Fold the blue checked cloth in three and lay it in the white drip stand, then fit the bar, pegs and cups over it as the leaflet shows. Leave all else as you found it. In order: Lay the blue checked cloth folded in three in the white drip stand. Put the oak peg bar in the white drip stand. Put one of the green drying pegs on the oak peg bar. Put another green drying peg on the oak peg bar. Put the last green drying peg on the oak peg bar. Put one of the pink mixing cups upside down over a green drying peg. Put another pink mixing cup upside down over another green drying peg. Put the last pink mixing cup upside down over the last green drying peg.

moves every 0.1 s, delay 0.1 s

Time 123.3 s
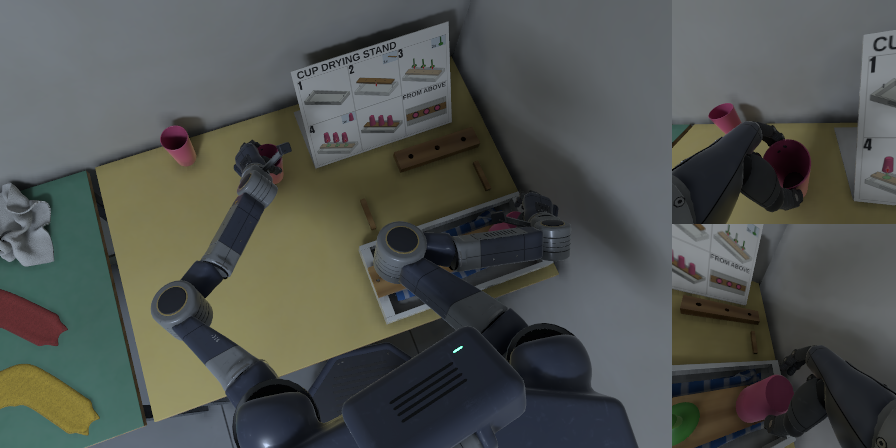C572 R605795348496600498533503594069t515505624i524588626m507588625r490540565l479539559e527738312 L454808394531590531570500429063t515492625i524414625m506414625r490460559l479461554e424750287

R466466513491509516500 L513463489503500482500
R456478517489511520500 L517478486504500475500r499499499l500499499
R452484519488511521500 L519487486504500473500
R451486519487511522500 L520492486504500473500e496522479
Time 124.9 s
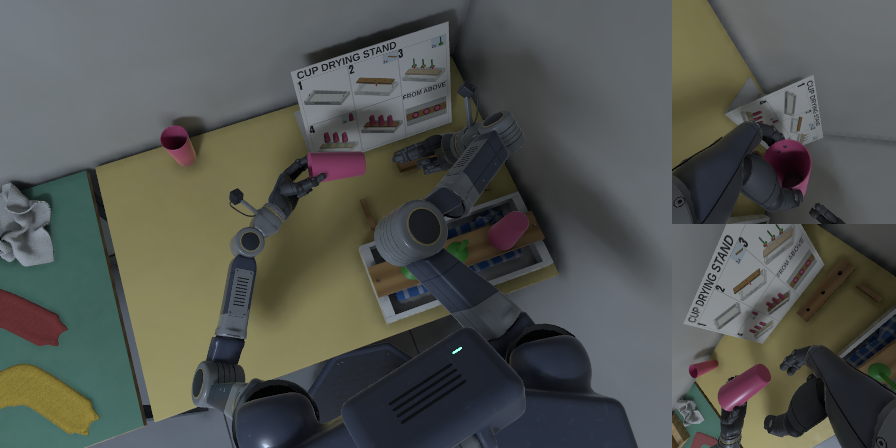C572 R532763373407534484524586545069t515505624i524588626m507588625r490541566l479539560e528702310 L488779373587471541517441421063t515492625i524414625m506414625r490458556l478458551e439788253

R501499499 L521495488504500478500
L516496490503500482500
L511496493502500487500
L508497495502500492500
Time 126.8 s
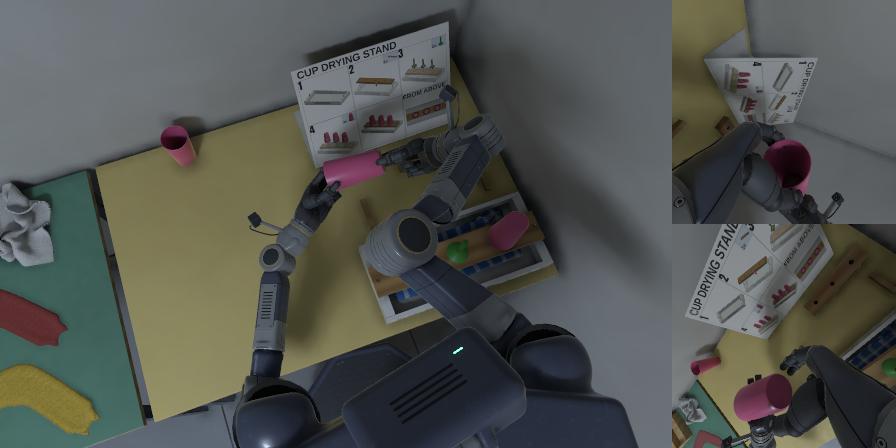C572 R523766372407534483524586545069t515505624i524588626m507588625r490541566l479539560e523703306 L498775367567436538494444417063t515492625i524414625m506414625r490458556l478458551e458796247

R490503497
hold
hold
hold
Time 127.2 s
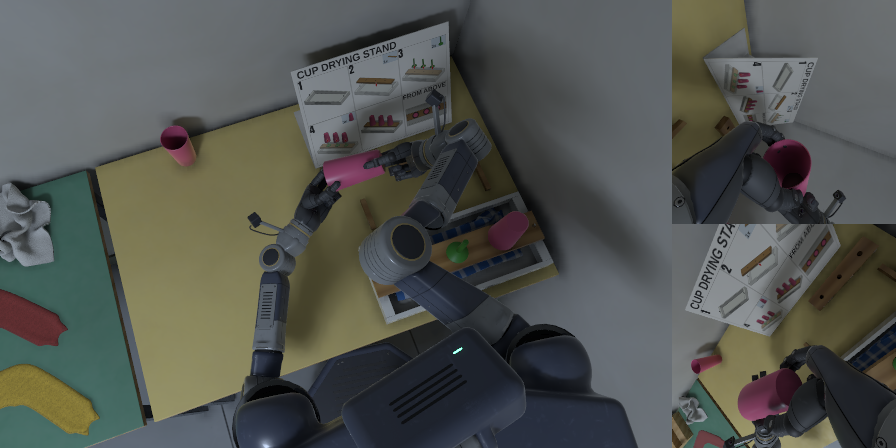C572 R518767371407534483524586545069t515505624i524588626m507588625r490541566l479539560e521703303 L498775367567436538494444417063t515492625i524414625m506414625r490458556l478458551e458796247

hold
Rt500504500i500497500m500496500
Rt500512500i500489500m500488500
Rt500512500i500489500m500488500
Rt500501500i499500500m500499500
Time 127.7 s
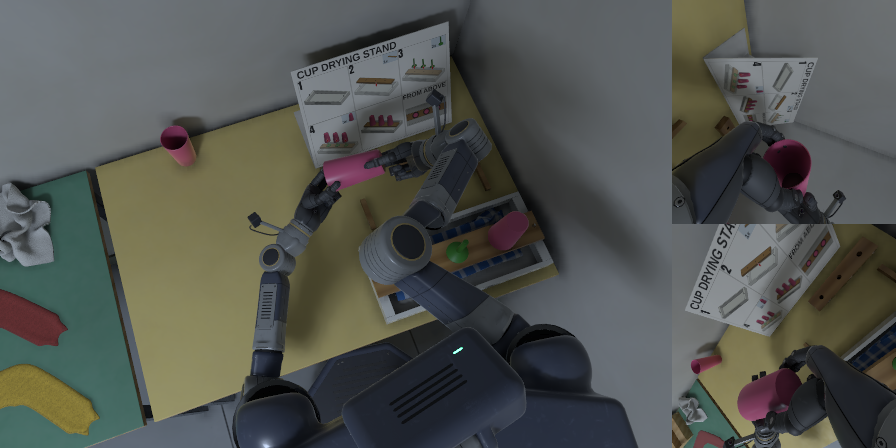C572 R518767371407534483524586545055t515512624i524582626m507581626r490541566l479539560e521703303 L498775367567436538494444417063t515492625i524414625m506414625r490458556l478458551e458796247

Rt500507500i499500500m499498499r500500499l500500499
Rt501516498i499495499m499494498r500500497l501500497
Rt501520497i499491499m500491498
Rm500490498r500500497l501501497
Rt501520497i499489499m500487498r500500497
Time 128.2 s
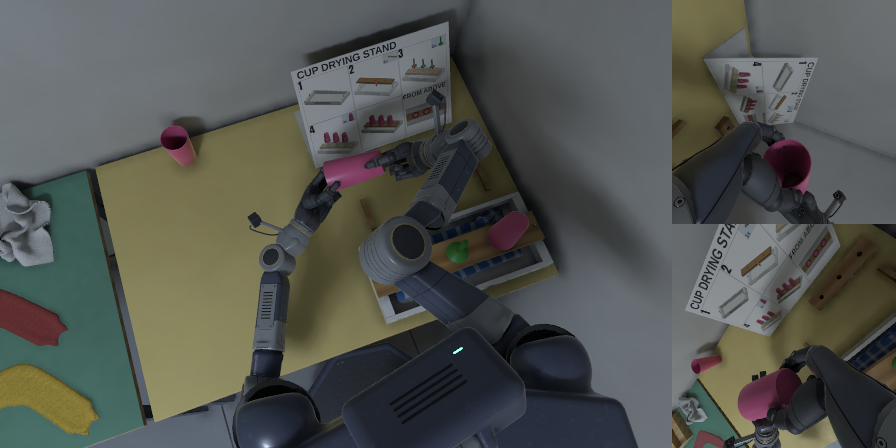C572 R518767371407534483524586545052t515514624i523581625m506581625r491540563l479539557e521703303 L498776367567436538494444417063t515492625i524414625m506414625r490458556l478458551e458796247

Rl500500498
Rr499500497l500500498
Rl500500498 Lt501484499i500508500m499507499r500499500
Rm500488497r500501497l500501498 Lt500495500i500503500m500503500
L500499499t500501500i500499500m500499500r500501500
Lt500502500i500498500m500498500r500501500
Rr500501498l500501498 Lt500503500i500497500m500497500
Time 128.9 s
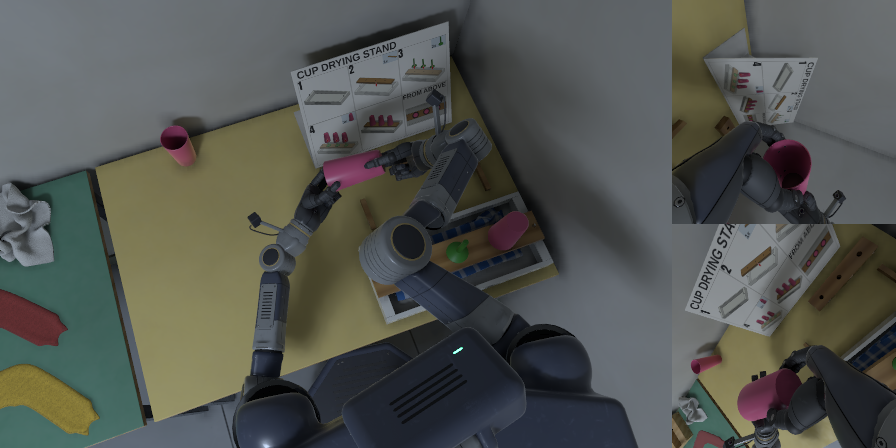C572 R518767371407534483524586545052t515514625i523581625m506580625r490541558l479541553e521703303 L497775367567436538494444417066t514494625i524413625m506413625r490458556l478458551e458796247

Lt500504500i500496500m500496500
Lt500510500i500490500m500490500r500500503l501502502
Lr500501503l500501503
Rr499501500 Lt501505500r500501507l501502505
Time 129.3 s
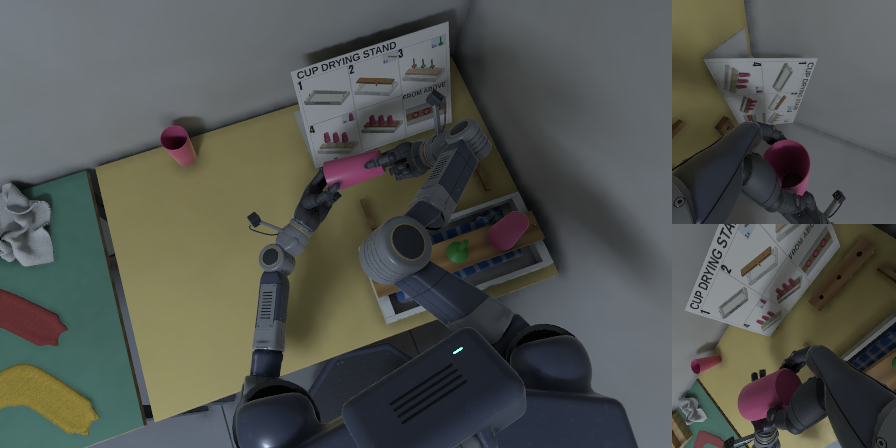C572 R518768371407534483524586545052t515514625i523581625m506580625r490542556l478542551e521703303 L497775367567436538494444417082t514502625i524404625m506405625r490459558l478459552e458796247

Ll500501503
hold
Lr500500502l500500502
L499500499r500500502
L492503498r500500502
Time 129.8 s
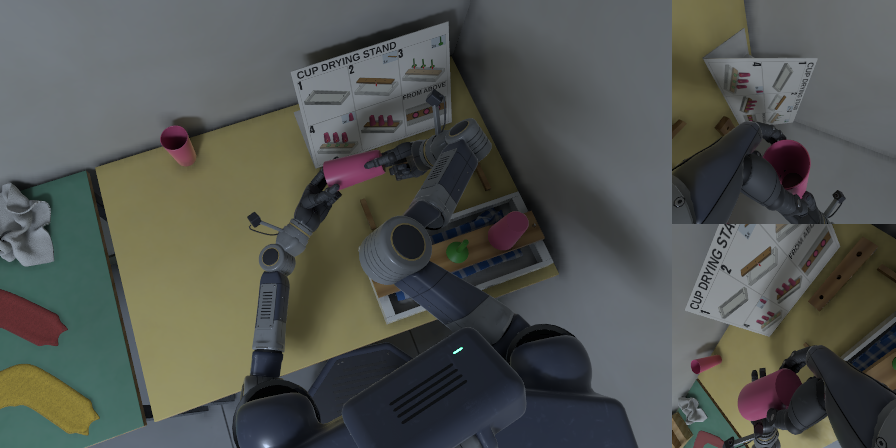C572 R518768371407534483524586545052t515514625i523581625m506580625r490543556l478542551e521703303 L497775367567436538494444417088t515505625i524402625m506402625r490460564l478460556e458796247

R503499499 L483505496l500500502
R515494501 L471508495499500503500e491498496
R529490502501498499500 L460510496497499507500e483496497
R535489495506493494500 L453507499494499516500
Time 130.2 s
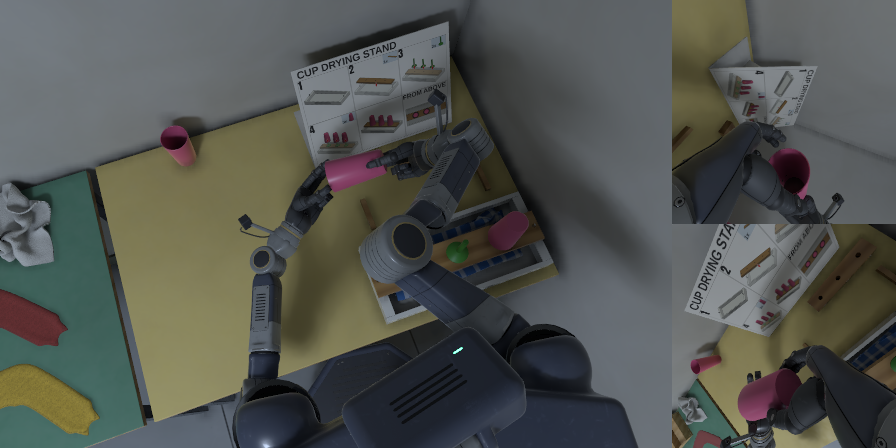C572 R521767371407534483524586545052t515514625i523581625m506580625r490543556l478542551e522703304 L490778366568438538495443418088t515505625i524402625m506402625r490460566l478460559e457796246

R535491486511487488500 L451504503491498523500
R531493480514484485500 L449502505490497526500l501501500
R527495478515483484500e488509490 L449501504490497526500e450473506
R526496478515483484500t500521496e487514489 L450501505489497527500
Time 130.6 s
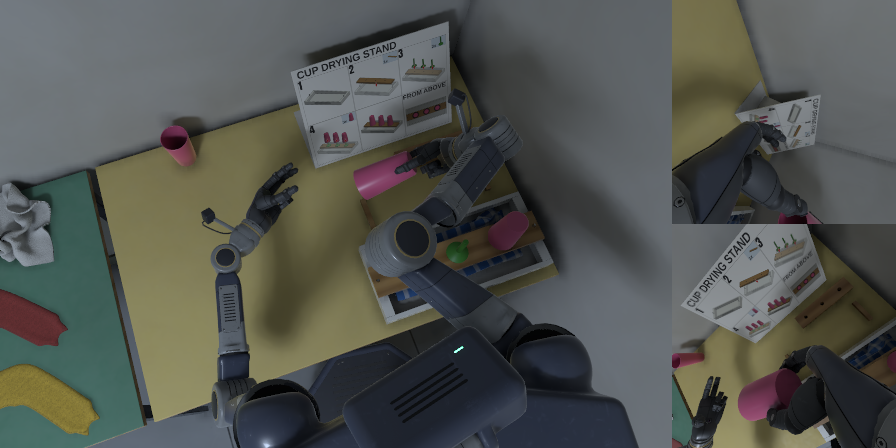C572 R536764367417551475528575560052t515514625i523581625m506580625r490543556l478542551e522703305 L469782368581466547516436425088t515505625i524402625m506402625r490460566l478461559e442791246

R526496478515483485500e488514489 L451501506489497527500
R527497478515483485500e489510488 L453501507489497526500
R527497478515483484500 L454501506490497526500
R527497477514483484500 L455501506490497527500
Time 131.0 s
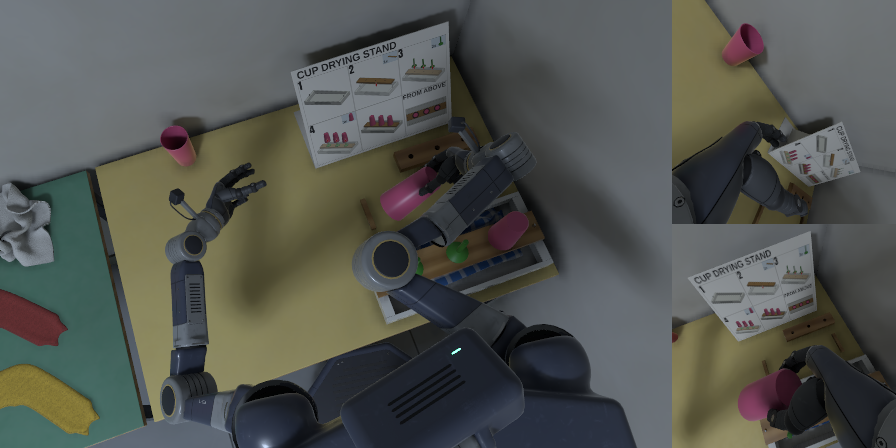C572 R548763357439574471525552582052t514514624i523580625m506580625r490543556l478542551e517708299 L447785371585507553544436437088t515505625i524402625m506402625r490460566l479461559e422776249

R526497477514483484500 L454501506489497527500
R526497477515483484500 L455501507489497527500e480461519
R527498477515483484500 L456502508489497526500e484461520
R527498476514483485500 L455502508490497526500
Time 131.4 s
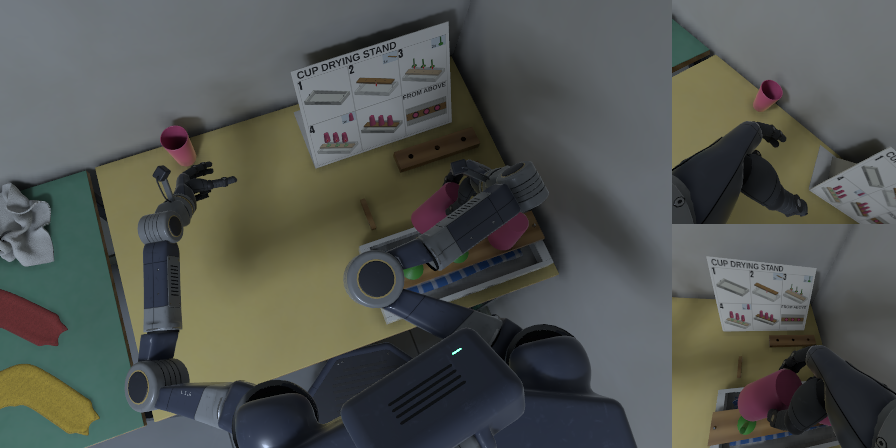C572 R560763348467592478512527596052t514514624i523580625m506580625r490543556l478542551e512712293 L426787374571548551570450449088t515505625i524402625m506402625r490460566l479461559e412760255

R527499476514483485500 L456502507490497527500
R525505478513484485500e497511497 L457503507489497527500
R521514480511486487500e498512499 L458503507489497526500
R513522487507492493500 L463503507491497523500
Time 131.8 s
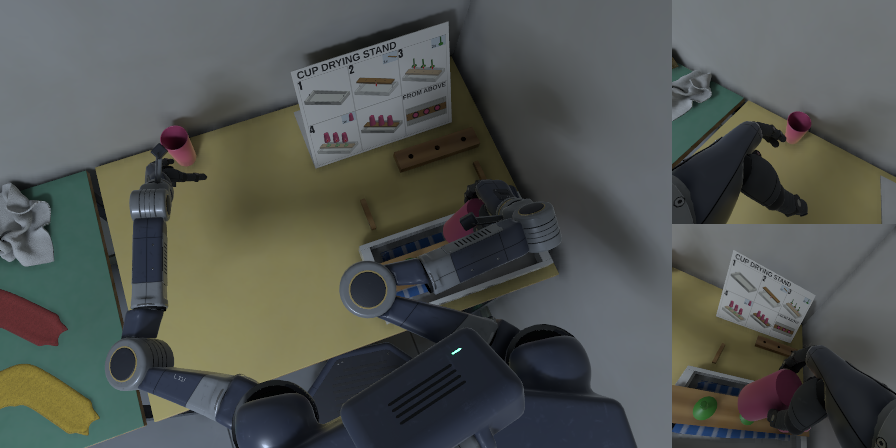C572 R572763339493600494492505600052t514514624i523580625m506580625r490543556l478542551e511717291 L405790377544579544587474458088t515505625i524402625m506402625r490460566l479461559e408747264

R506524495 L470503506493498519500
R503516499 L478502504494498515500e506490516
L485501502496499510500e504491512
L493500500498499505500
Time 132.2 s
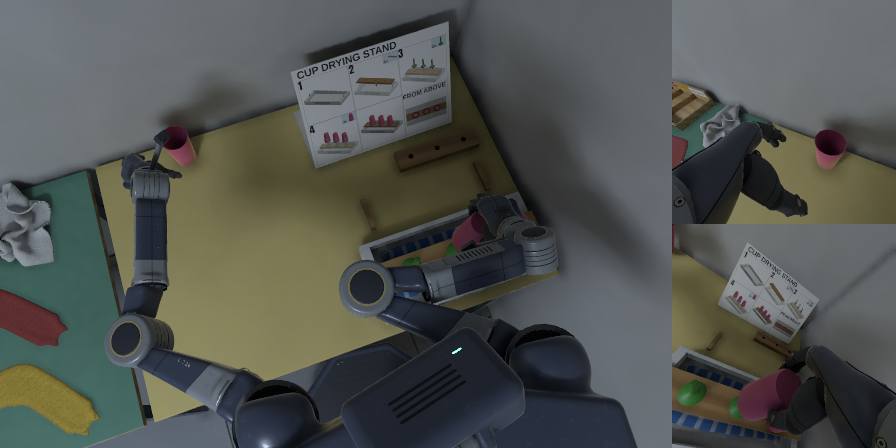C572 R575772336499600500485500599052t514514624i523580625m506580625r490543556l478542551e511722292 L389792380518592534593496463088t515505625i524402625m506402625r490460566l479461559e410740273

hold
hold
hold
Rt502521497
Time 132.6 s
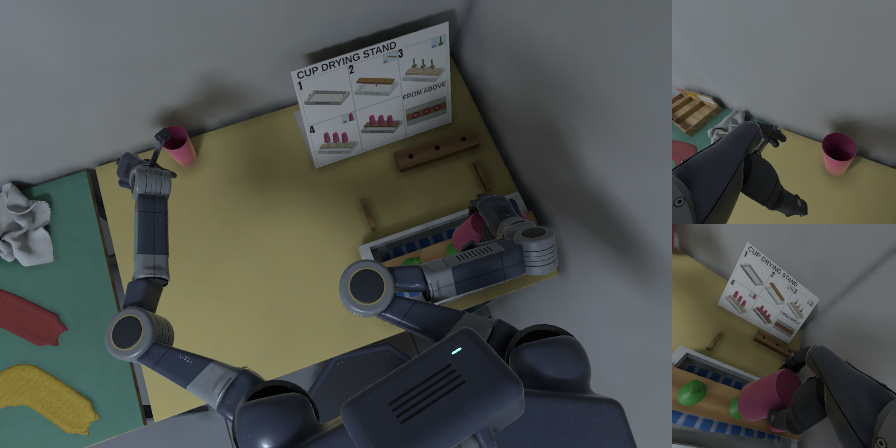C572 R575772336499600500485500599052t514514624i523580625m506580625r490543556l478542551e511722292 L387792380513594533593499464088t515505625i524402625m506402625r490460566l479461559e411739274

hold
L502500499
R502500500 L503500499
hold
hold
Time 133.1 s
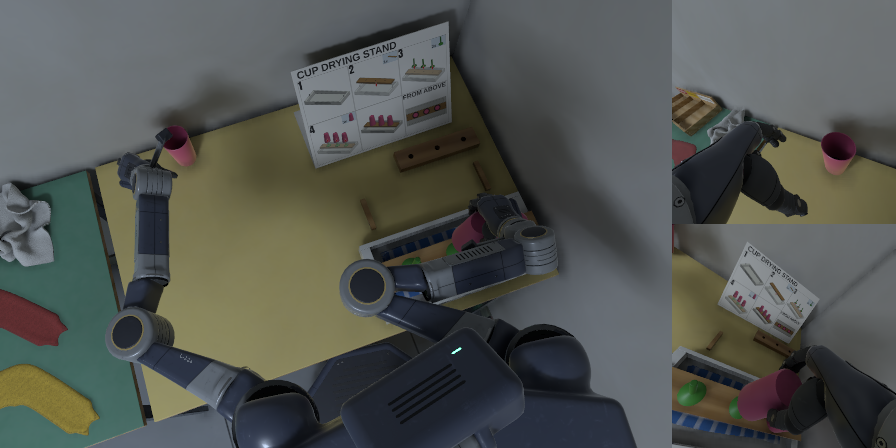C572 R575772336499600500485500599052t515513624i523580625m506580625r490543556l478542551e511722292 L387792380513593533593499464088t515505625i524402625m506402625r490460566l479461559e411739274

R501500499
hold
R501506498500500499500
R502518498
R502530499501499499500e500515498
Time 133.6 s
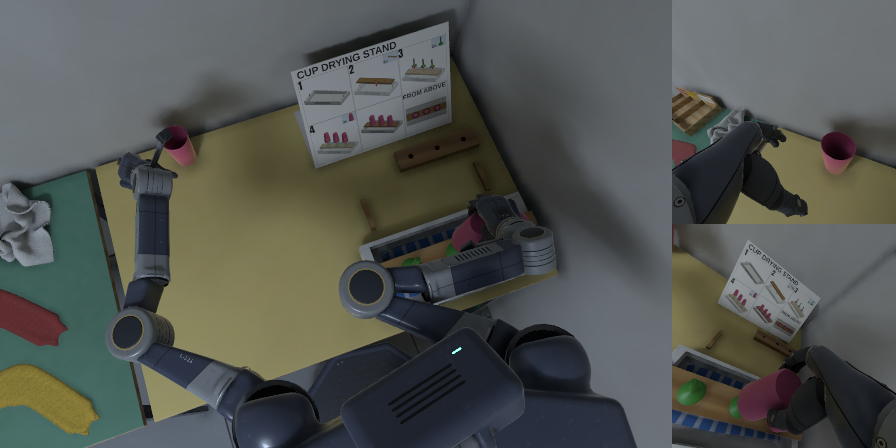C572 R575774336500600500485500599052t515513624i523580625m506580625r490543556l478542551e510723291 L388792380513594533593499464088t515505625i524402625m506402625r490460566l479461559e411739274

R502538499e499519498
R502541499e500522498
R502540498e501523498
R501533499
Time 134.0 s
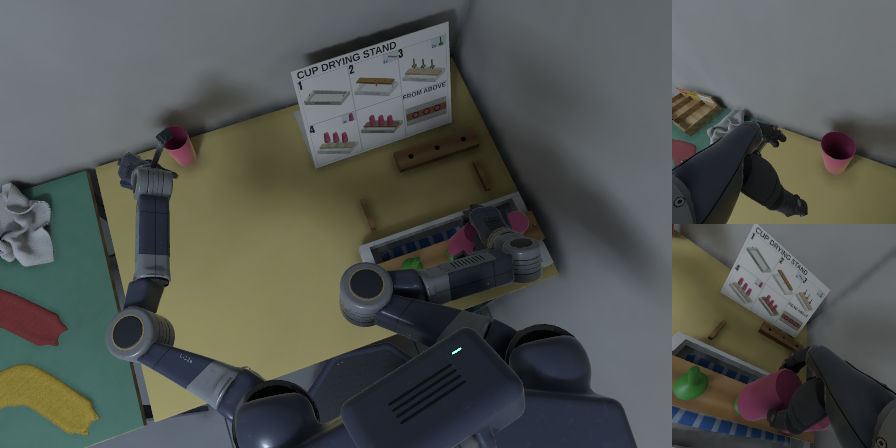C572 R575791336501600500484500599052t515513624i523580625m506580625r490543556l478542551e511732291 L388793380513594533593499464088t515505625i524402625m506402625r490460566l479461559e411739274

R501524499
R501516499
R501512499
R501508499500501500500
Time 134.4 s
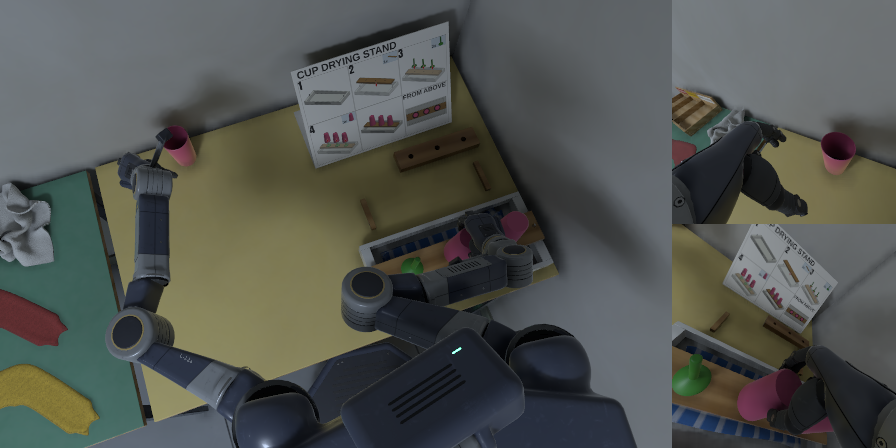C572 R575801336501600500484500599052t515513624i523580625m506580625r490543556l478542551e511738290 L387792380513594533593499464088t515505625i524402625m506402625r490460566l479461559e411739274

hold
R501500499500500500500
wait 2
Rt501511499i499495500m500494499
Rt500501500i500499500m500499500
Rt500499500i500502500m500502500
R501499500t500498500i500503500m500503500
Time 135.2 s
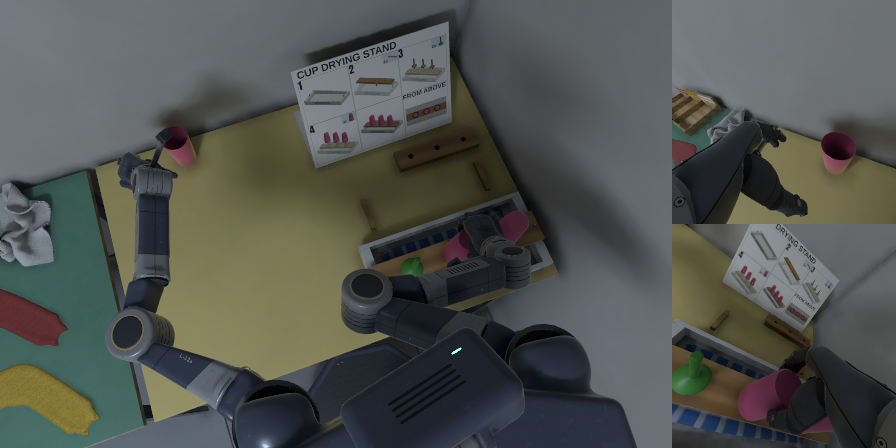C572 R575802336501600500484500599053t515512625i523581626m506581625r490543556l478542551e511740290 L387792380513594533593499464088t515505625i524402625m506402625r490460566l479461559e411739274

Rt500497500i500504500m500504500
Rt500493500i500507500m500506500r500499502l500499501
R501500499i500505500r500499504l501498505
Rt500497500l500499504
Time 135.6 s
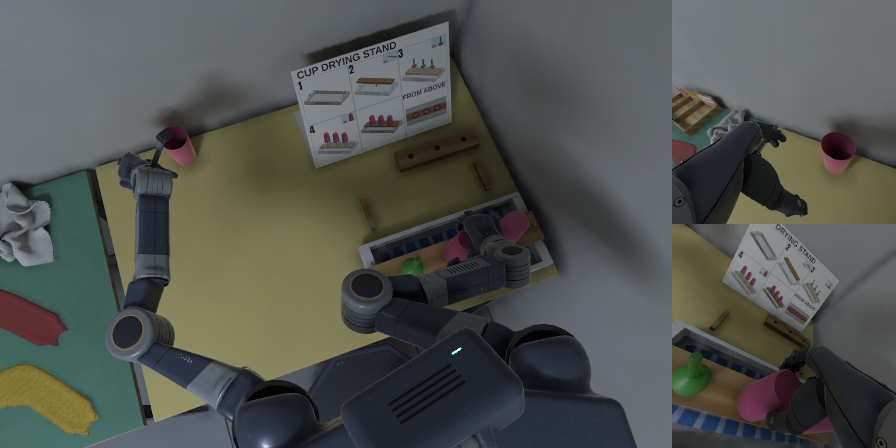C572 R575802336501600500485500599063t515508625i524586626m506585625r490542557l478541551e511739290 L388792380513594533593499464088t515505625i524402625m506402625r490460566l479461559e411739274

Rr500499506l500499502
Rl500499504
Rr500499505l501499504
Rr500500502l501500504
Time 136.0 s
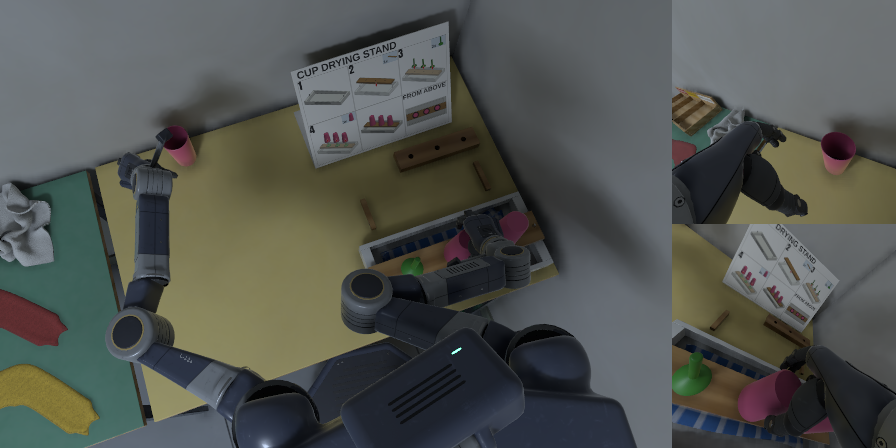C572 R575802336501600500484500599068t515505625i524588626m506588625r490541563l478539556e511739289 L387792380513594533593499464088t515505625i524402625m506402625r490460566l479461559e411739274

R502498499r500500501
R502497499
R501491500
R501481499e499488502
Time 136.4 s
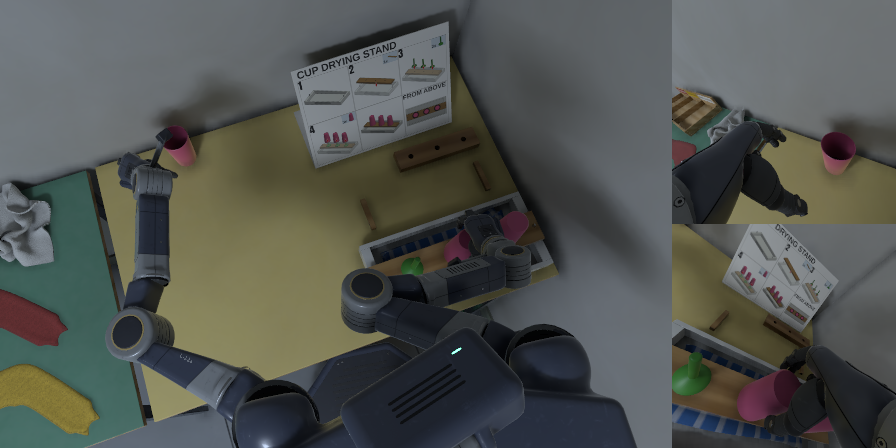C572 R575802336501600500485500599068t515505625i524588626m506588625r490540566l479539560e511739290 L387792380513594533593499464088t515505625i524402625m506402625r490460566l479461559e411739274

R499469500499500502500e498479505
R497457503498502504500e501469508
R493459508495505510500e503465513
R487472513492509517500e509464519 Le501499502
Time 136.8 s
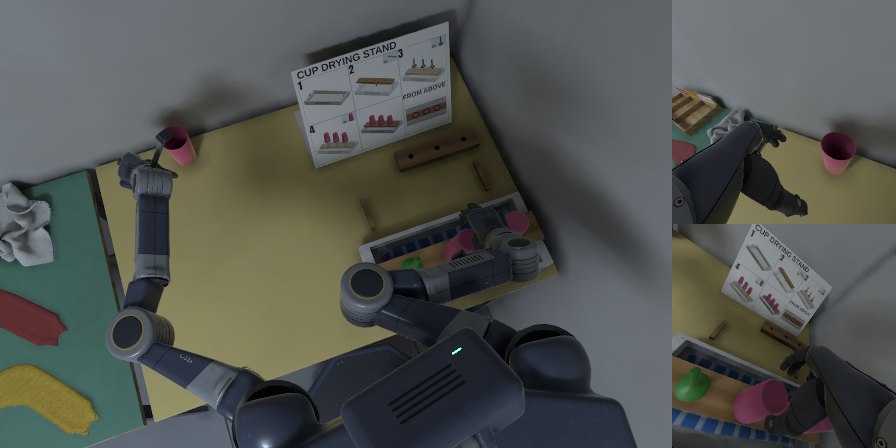C572 R574789337498600499485501599068t515505625i524588626m506588625r490540566l479539560e511731291 L387793380513594533593499464088t515505625i524402625m506402625r490460566l479461559e411739274

R483484518489511522500e513467522
R481490520488511523500e515472521
R481491519488511523500e515474519
R480491518489512523500
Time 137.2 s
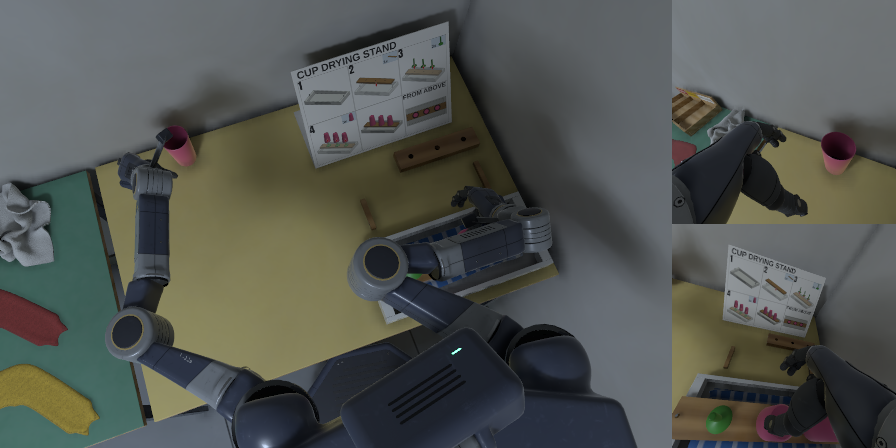C572 R566780344468594487498513599068t515505625i524588626m506588625r490540566l479539560e516716300 L388793380513594533593499464088t515505625i524402625m506402625r490460566l479461559e411739274

R480491518489512523500
R480492518489511524500 L501499498
R480493517489511524500
R480493517489512523500e516487513
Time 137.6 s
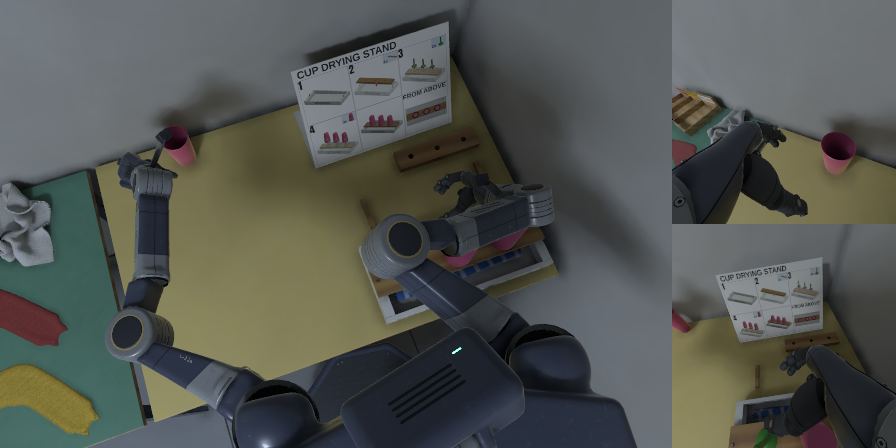C572 R555775352435574480507532595068t515505625i524588626m506588625r490540566l479539560e523708307 L387792380513593533593499464088t515505625i524402625m506402625r490460566l479461559e411739274

R480493517489512523500e515486511
R480493517489512523500
R481493515489511521500
R482494513490510519500
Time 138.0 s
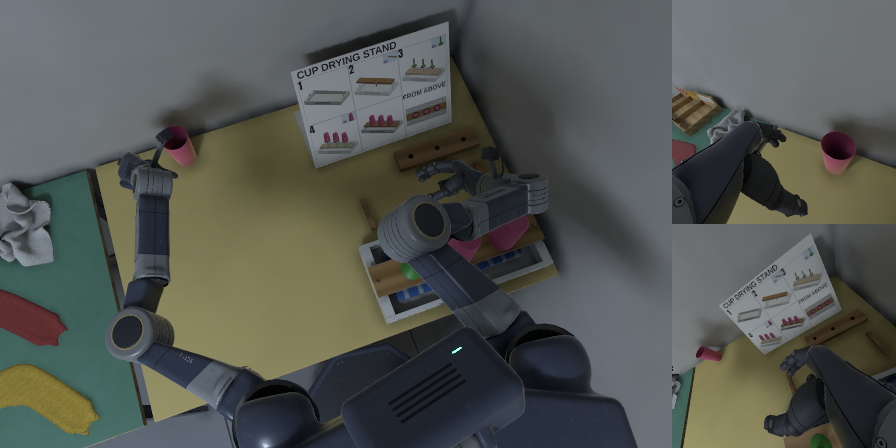C572 R545771360411543484509550586068t515505625i524588626m506588625r490540566l479539560e530703313 L388793380513594533593499464088t515505625i524402625m506402625r490460566l479461559e411739274

R486495510493508515500
R491496507495506511500
R495498504497503507500
R498499501499501503500
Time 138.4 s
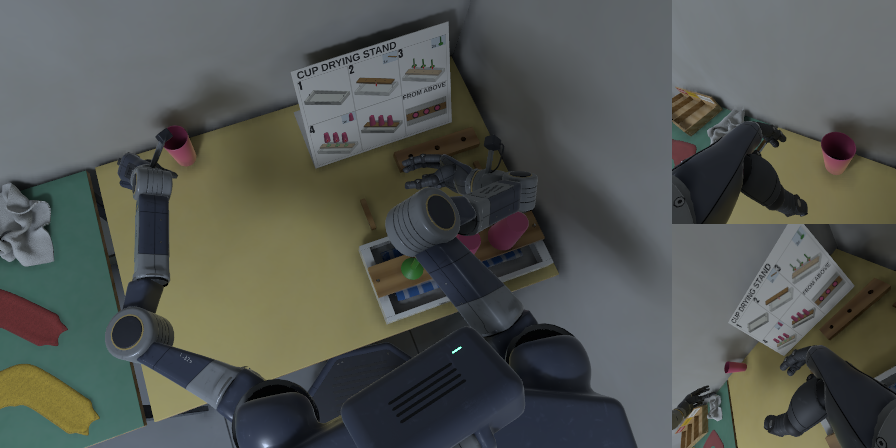C572 R538768365402520491506562578068t515505625i524588626m506588625r490540566l479539560e533701314 L387793380513594533593499464088t515505625i524402625m506402625r490460566l479461559e411739274

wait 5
L501498499
hold
hold
hold
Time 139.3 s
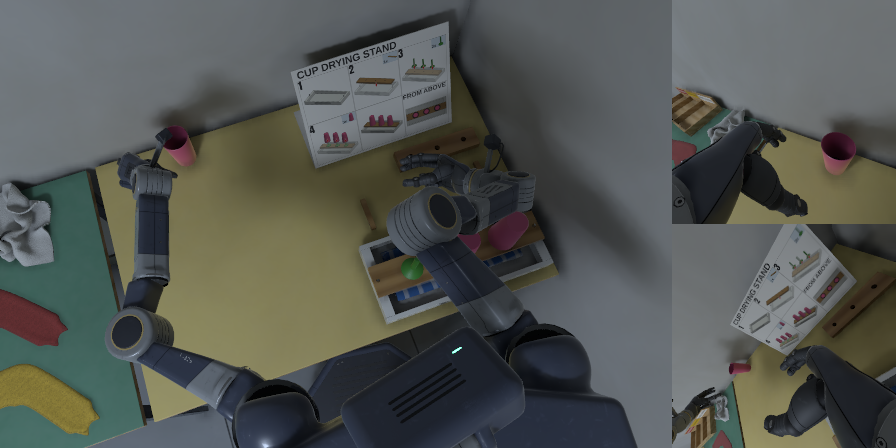C572 R537768366402517492505563578068t515505625i524588626m506588625r490540566l479539560e533701315 L387792380513594533593499464088t515505625i524402625m506402625r490460566l479461559e411739274

B500503497
B499513489
B499526477
B499538466
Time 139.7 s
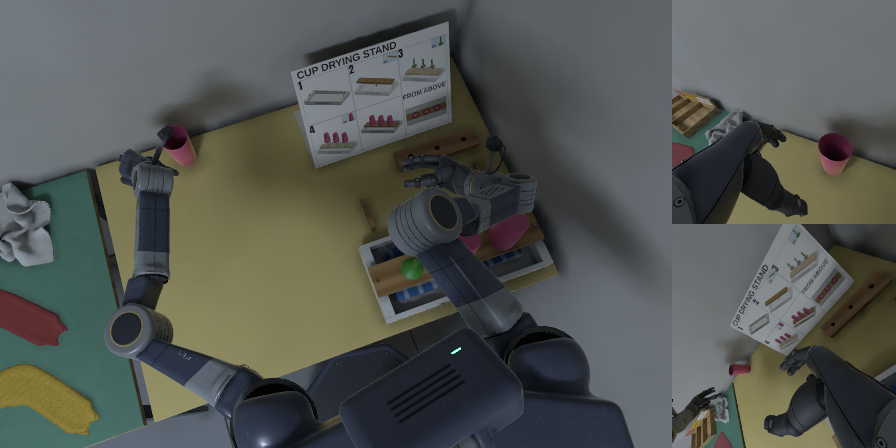C572 R538768365402517494506563577068t515505625i524588626m506588625r490540566l479539560e532701314 L389792383514594532592500462088t515505625i524402625m506402625r490460566l479461559e409739275

B499546459
B499551455
B499552454
B499548457
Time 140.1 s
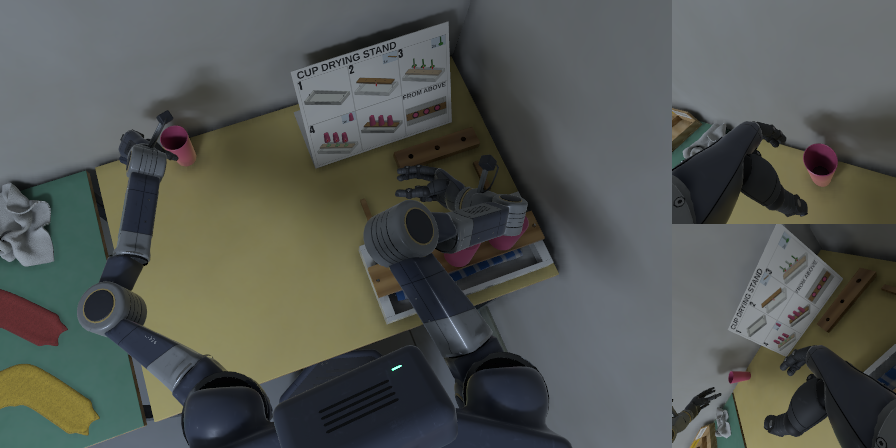C572 R533768359402517507516563576068t515505625i524588626m506588625r490540566l479539560e524701310 L387792395518593531587499450088t515505625i524402625m506402625r490460566l479461559e397739285

B499541463
B500530472
B500517484
hold
